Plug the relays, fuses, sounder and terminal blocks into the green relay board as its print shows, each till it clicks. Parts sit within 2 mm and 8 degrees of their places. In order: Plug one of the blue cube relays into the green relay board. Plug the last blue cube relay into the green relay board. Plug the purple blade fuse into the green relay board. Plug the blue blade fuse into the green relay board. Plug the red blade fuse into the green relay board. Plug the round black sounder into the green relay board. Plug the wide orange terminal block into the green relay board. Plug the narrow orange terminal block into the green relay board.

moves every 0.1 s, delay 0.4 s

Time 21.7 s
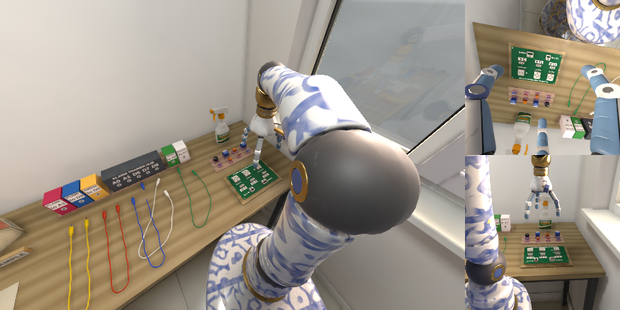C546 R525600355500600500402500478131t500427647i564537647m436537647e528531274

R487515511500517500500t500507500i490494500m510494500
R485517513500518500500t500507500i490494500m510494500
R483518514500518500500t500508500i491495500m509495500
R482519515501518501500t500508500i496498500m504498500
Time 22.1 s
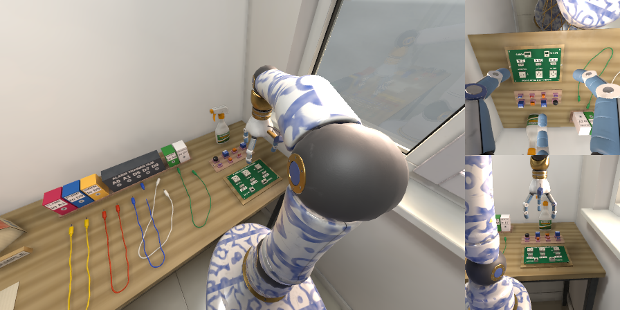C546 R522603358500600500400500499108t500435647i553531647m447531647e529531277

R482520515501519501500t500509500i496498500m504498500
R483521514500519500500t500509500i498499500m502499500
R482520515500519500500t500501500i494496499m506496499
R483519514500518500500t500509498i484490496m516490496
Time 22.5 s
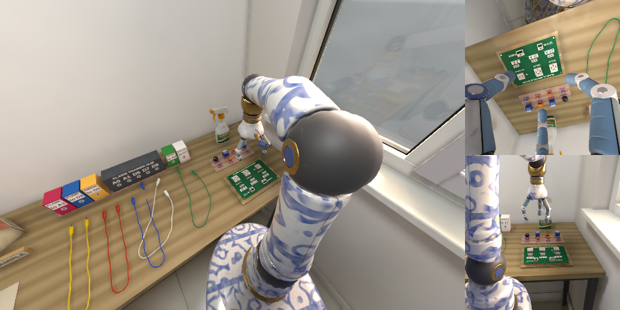C546 R516611363500600499403500525085t500444647i542524647m458524647e529532284

R484517512501518500500t500502500i498499500m502499500
R487515511501517501500i504503501m496503501
R488513509500517501500t500499501
R491510508500516500500
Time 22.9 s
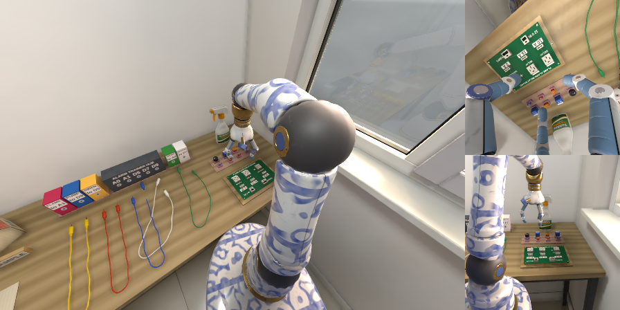C546 R509618369500600499412500547076t500452647i539523647m461523647e528534293

R492508507500514500500i502501500m498501500
R495506505501513500500
R496505503500512500500
R498502501500509500500
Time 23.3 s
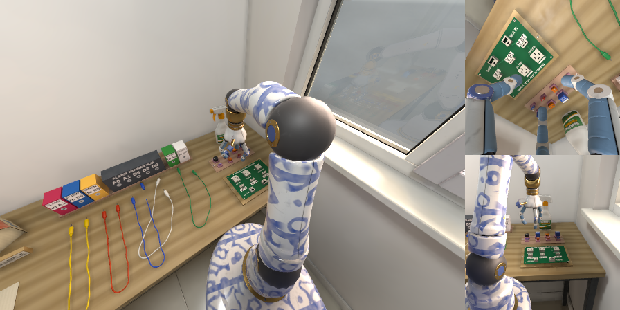C546 R503625374499600499429500570072t500455647i538522647m462522647e526536300

hold
hold
R500500500
hold
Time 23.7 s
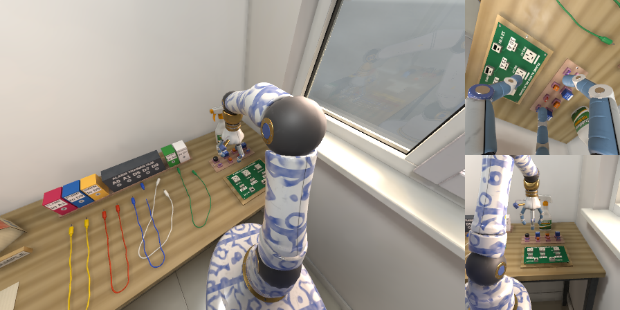C546 R500628376500600499443501582074t500455647i539523647m461523647e525537303

hold
R500499500
R499497502
R498496506
R495501514
R492508522
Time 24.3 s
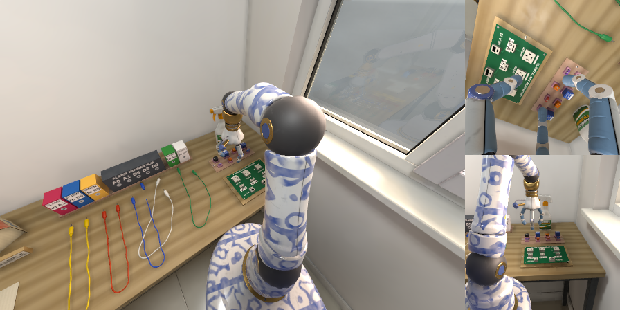C546 R500628376500600499444500583074t500455647i539523647m461523647e525537304

R489516531
R487522537
R486527540
R485529540
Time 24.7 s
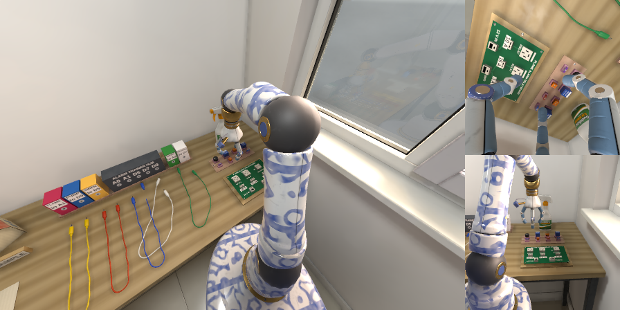C546 R499628380499600499444500583074t500455647i539523647m461523647e525538306

R486529539
R487528536502500501500
R489524528
R493519519
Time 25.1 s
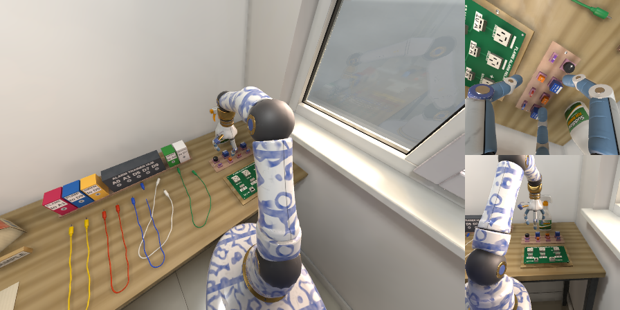C546 R494636393500600498444501583074t500455647i539523647m461523647e521547321

R496513510
R498509505
hold
R500502500
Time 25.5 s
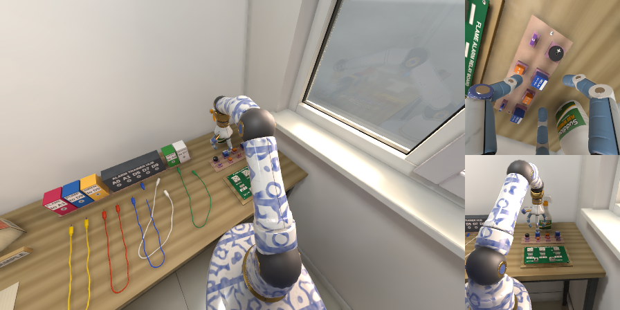C546 R488648408499600499444500583074t500455647i539523647m461523647e517560334

R500501500
hold
hold
hold
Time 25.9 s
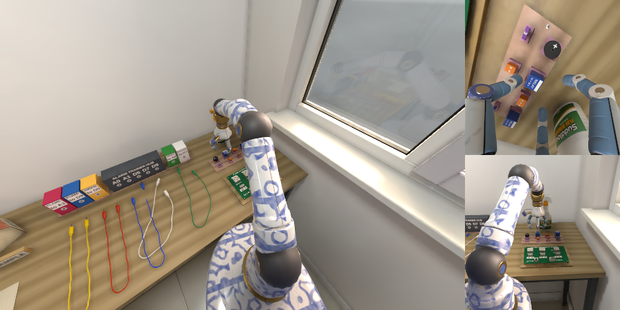C546 R487651410499600500444499583074t500455647i539523647m461523647e516564337

hold
R501504500t500505500i496497500m504497500
R501508499
R501511499t500505500i496497500m504497500
R500510500t500505500i495497500m505497500
R500506500t500505500i495498500m505498500
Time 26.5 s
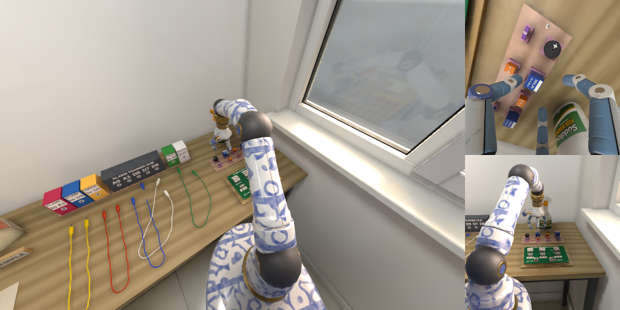C546 R487652410499600500444499583074t500455647i539523647m461523647e516564337

R500502500t500505500i495498500m505498500
Rt500501500i495497500m505497500
Rt500499500i495497500m505497500
Ri495497500m505497500
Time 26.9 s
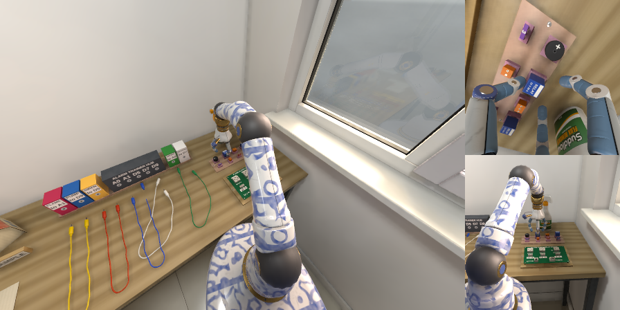C546 R488656410499600500444499583063t500461647i535520647m465520647e516565338

Ri495497500m505497500
Ri495497500m505497500
Ri495497500m505497500
Ri495497500m505497500
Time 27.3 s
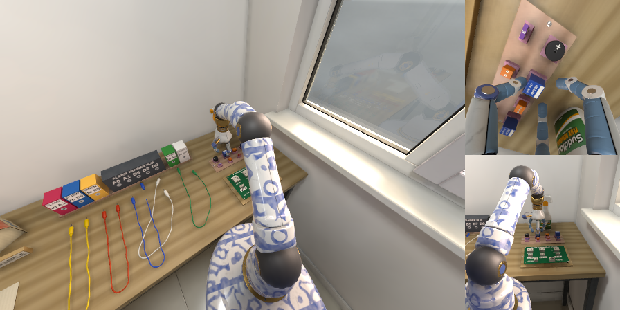C546 R488656410499600500444499583052t500462647i528516647m472516647e516565338

Ri495497500m505497500
Ri495497500m505497500
Ri495497500m505497500
Ri495497500m505497500
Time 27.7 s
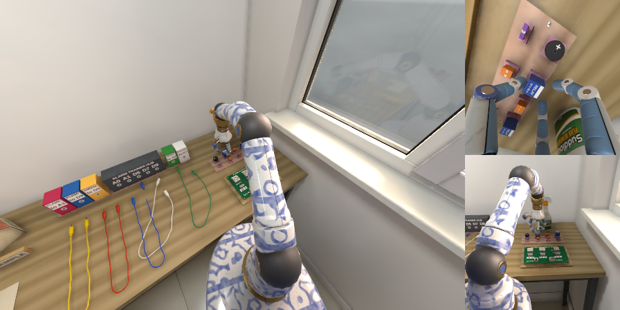C546 R488656410499600500444499583044t500462647i522513647m478513647e516565338

Ri495497500m505497500
Ri495497500m505497500
Ri495497500m505497500
Ri495497500m505497500
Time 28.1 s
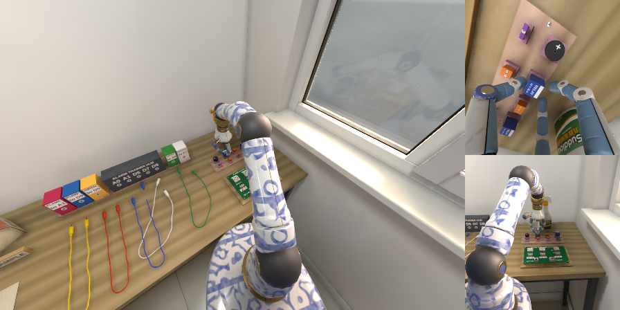C546 R488656410499600500444499583036t500462647i517510647m483510647e516565338

Ri495497500m505497500
Ri495497499m505497499
Ri494497499m506497499
Rt500505499i495497497m505497497
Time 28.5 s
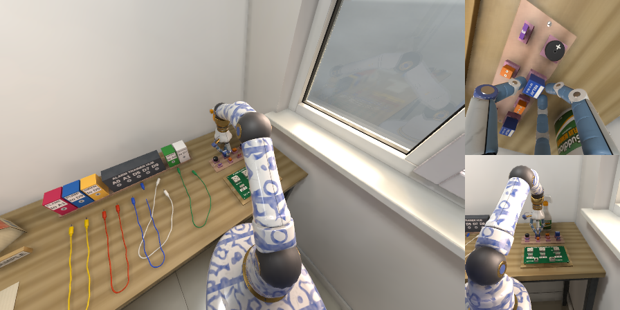C546 R488656410499600500444499583027t500462647i511507647m489507647e516565338

Rt500512497i489493492m512493492
Rt500518495i482490486m518489486
Rt500518495i481489486m519489486
Rt500518494m519489486
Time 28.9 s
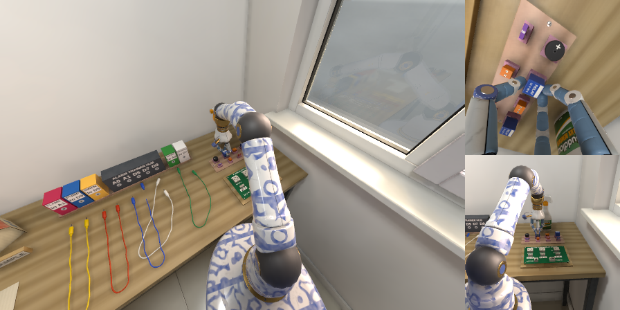C546 R488656410499600500444499583020t500462647i507504647m493504647e516565338

hold
hold
R500495500
R501489499t500517495
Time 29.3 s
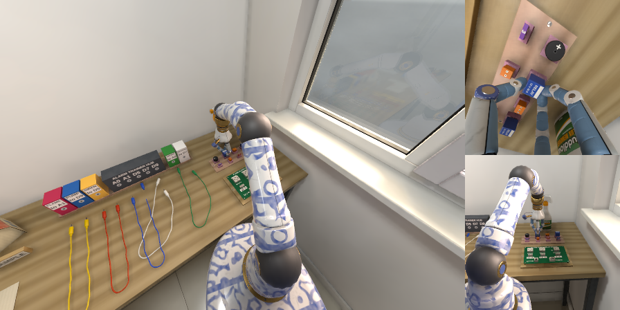C546 R488656410499600500444499583016t500464647i505503645m494503646e516565338

R504483496
R509481489
R518484477
R527487466
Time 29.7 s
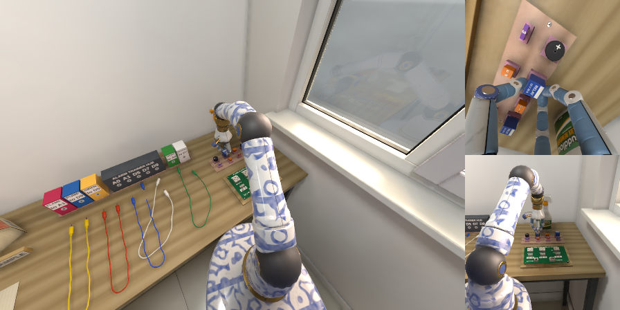C546 R488655410499600500444499583016t500464646i505503645m494503646e516565338

R534492459
R536495455
R536497455
R534499457
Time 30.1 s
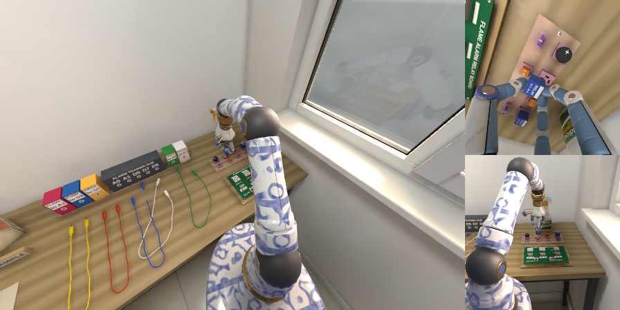C546 R493648403499600500444499583016t500464646i505503645m494503646e519558333

R528502464
R521504473
R513506484
R507506492
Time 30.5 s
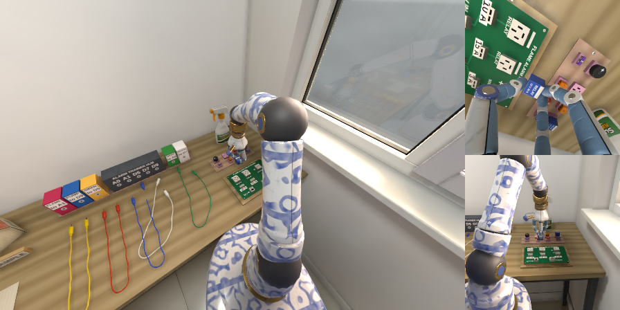C546 R506646388499600501444498583016t500464646i505503645m494503646e526545318

R502504497
R501502499
hold
hold
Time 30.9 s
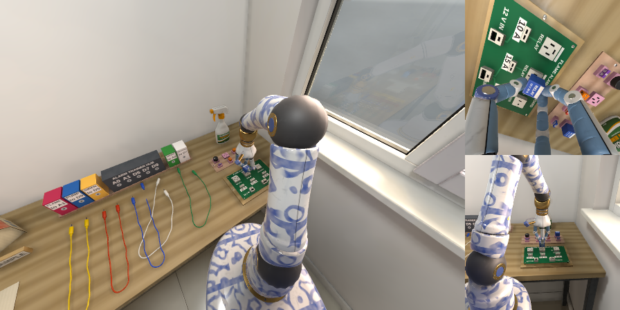C546 R516648376499600501444499583016t500464646i505503645m494503646e529540309

hold
hold
hold
R500501500499501499500
R500502501
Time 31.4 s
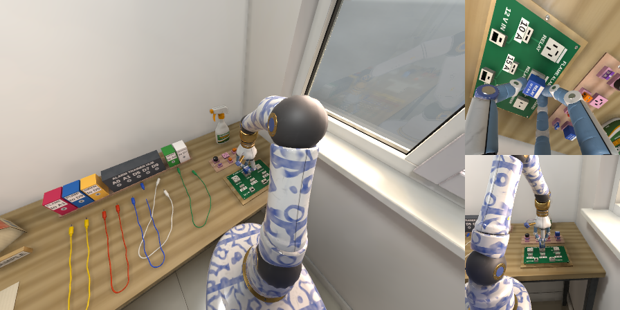C546 R516649375499600500444499583016t500464646i505503645m494503646e529540309

R500503501499501499500
R501503501
R501503500
R500503500
hold
R500502500
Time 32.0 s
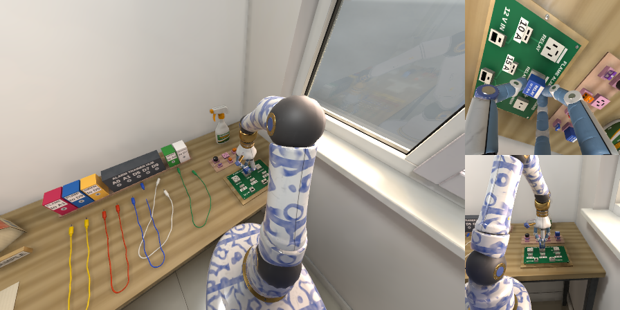C546 R516650375500600499445501584016t500464646i505503645m494503646e529540311

hold
hold
R500504500t500524491i475485479m526485478
R500507500t500526490i473484476m528484476
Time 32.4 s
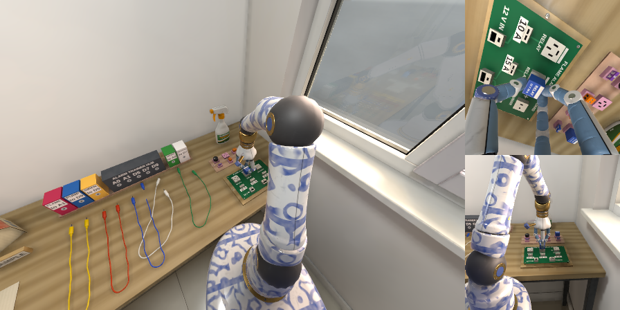C546 R516651376500600499445501584016t500464646i505503645m494503646e529541311

R500508500t500527490i472484476
R499509500t500526490m528484475
R499510500
R499512500
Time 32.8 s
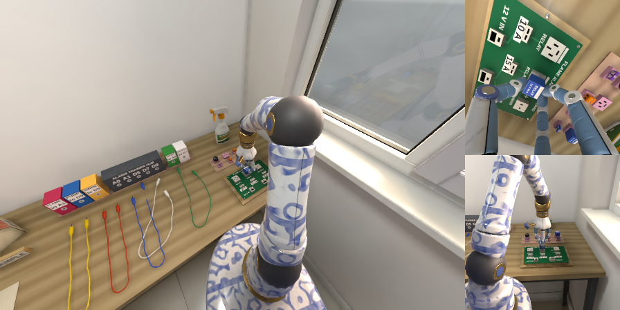C546 R516651376500600499445501584016t500464646i505503645m494503646e529541311

R500514500
R500515500
hold
hold
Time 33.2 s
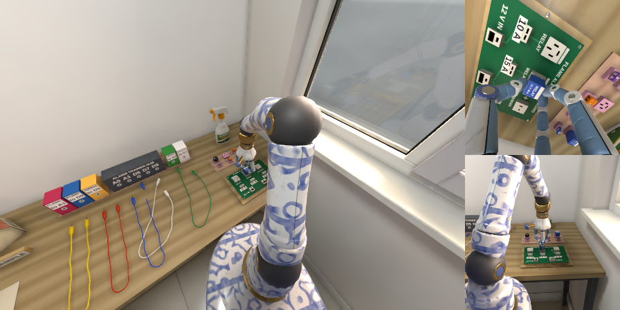C546 R516652376501600499445501584015t500466646i505503645m495504645e529541313

hold
R499508500t500514496i485491490m515491490
R499505500t500501500i499500500m501500500
R500502500t500499500i501500500m499500500
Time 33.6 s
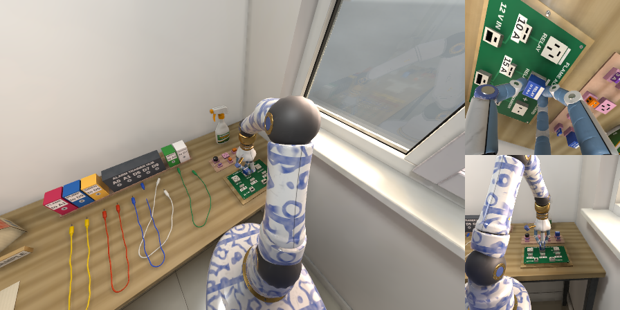C546 R516654376501600499445502584015t500465645i505503645m495503645e529542314

R500500500t500499500i501501500m499501500
R500499500t500499500i501501499m499500499
R500498500t500498500i502501500m498501500
R500493500t500491500i511506500m489506500
R500488501t500483500i521512501m478512501
